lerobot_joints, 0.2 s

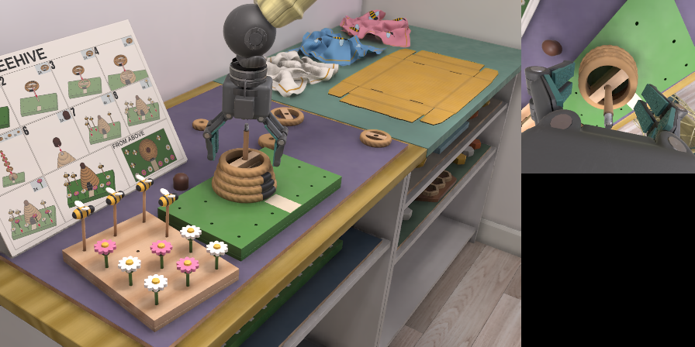R joints 142 24 20 108 -43 -47 -69, 717 -231 861, 0 0 -100, -97 -24 0, 104. Torso joints 495. Camera 350 752 1414, 28 -83 -49, -94 -35 5
{"j1.pos": 141.5, "j2.pos": 23.7, "j3.pos": 19.6, "j4.pos": 107.9, "j5.pos": -43.5, "j6.pos": -47.5, "j7.pos": -69.2, "grip.pos": 93, "t1.pos": 495.4}

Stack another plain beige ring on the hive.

{"j1.pos": 144.5, "j2.pos": 24.4, "j3.pos": 20.4, "j4.pos": 107.1, "j5.pos": -41.7, "j6.pos": -51.3, "j7.pos": -70.6, "grip.pos": 93, "t1.pos": 495.4}
